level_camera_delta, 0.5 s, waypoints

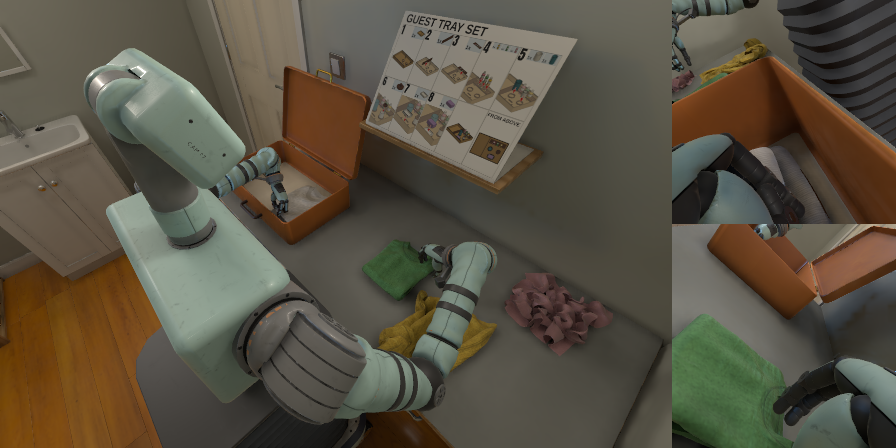R 212 732 520, -4 99 10, -39 -11 91, 39, tips 12 14 105, 18 65 105, 3 66 105. L -272 796 836, -24 94 -25, -72 0 69, 0, tips 18 -37 68, 14 -40 105, 5 -36 63. Base. Camera 836, -5 72 69, 100 7 0

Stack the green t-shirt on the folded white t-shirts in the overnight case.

R501501500500500500499t500500500i500500500m500500500 L511432498506495493500t500500500i500500500m500500500 B500500500
